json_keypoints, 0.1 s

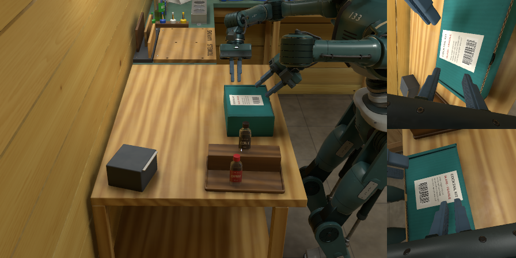R 468 -60 138, 0 57 -82, 100 0 0, 12. L 382 34 143, 70 -5 -72, -71 6 -70, 41. Base. Camera 629 1502 874, 0 -86 -52, -100 1 -1
{"right": {"points": [468.1, -128.8, 236.5, 451.9, -60.5, 137.8, 483.9, -60.5, 137.8]}, "left": {"points": [298.6, 40.0, 228.4, 360.6, 35.4, 121.4, 403.8, 31.9, 163.7]}, "base": [0.0, 0.0, 0.000]}

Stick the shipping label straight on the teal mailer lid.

{"right": {"points": [473.3, -93.6, 216.4, 457.6, -25.2, 117.8, 489.6, -25.3, 117.8]}, "left": {"points": [317.2, 90.3, 248.3, 369.3, 82.6, 134.9, 421.4, 74.1, 181.1]}, "base": [-0.1, 0.0, 0.000]}
